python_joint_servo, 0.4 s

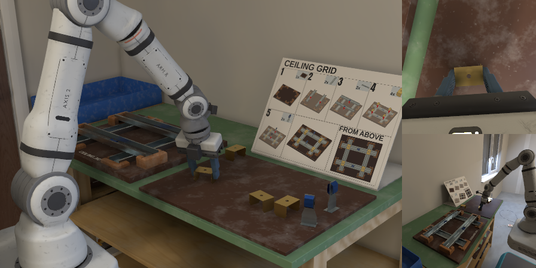R joints 1 12 129 22 24 -48, 507 30 885, 28 15 -95, 48 -88 0, 51. Torso joints 407. Camera -336 -1066 1471, 57 75 -33, 79 -61 -3
arm.servo_j([0.009, 0.214, 2.245, 0.386, 0.425, -0.836])
arm.gripper.move(0.051)
torso.move(0.407)

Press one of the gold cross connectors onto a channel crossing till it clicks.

arm.servo_j([0.008, 0.193, 2.235, 0.365, 0.453, -0.812])
arm.gripper.move(0.041)
